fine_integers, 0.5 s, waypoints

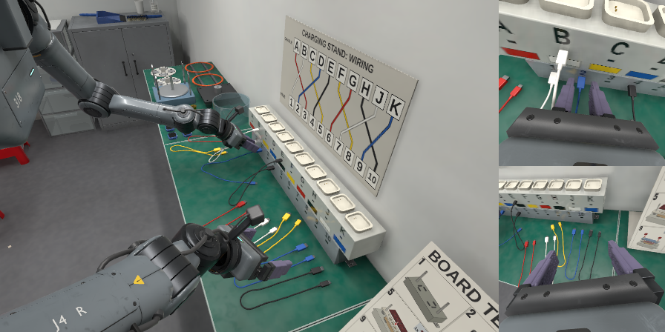R 461 -314 197, 72 27 -64, 35 -94 0, 94. L 638 225 68, 76 1 -64, 1 -100 -1, 30. Base. Camera 294 -663 713, 27 74 -61, 94 -34 1
46098,-31402,19678,-26712,-4829,-12528,9400,63762,22529,6754,-28405,-67,-13199,3003,0,0,0

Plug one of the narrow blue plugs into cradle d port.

46006,-31380,19611,-26718,-4826,-12516,9400,53596,21415,14702,-28549,505,-13269,3003,-8,-1,1
